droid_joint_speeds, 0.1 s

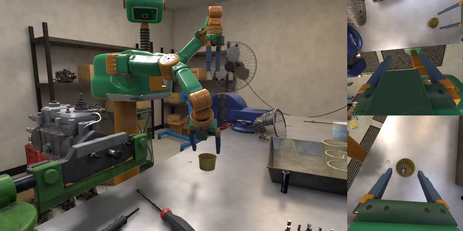R joints 91 -19 127 58 -90 -88 34, 418 -82 83, -17 55 -82, 96 29 -1, 72. L joints 146 36 -110 92 -46 104 -127, 325 151 366, 1 0 -100, 0 -100 0, 80. Torso joints 937. Camera 747 -745 340, -57 80 -18, 82 58 0

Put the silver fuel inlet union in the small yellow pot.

[0.52, 0.15, 0.23, 0.22, -0.46, -0.18, -0.05, 0.00, 0.01, -0.02, 0.01, -0.04, 0.01, 0.03, -0.01, 0.00, -0.009]
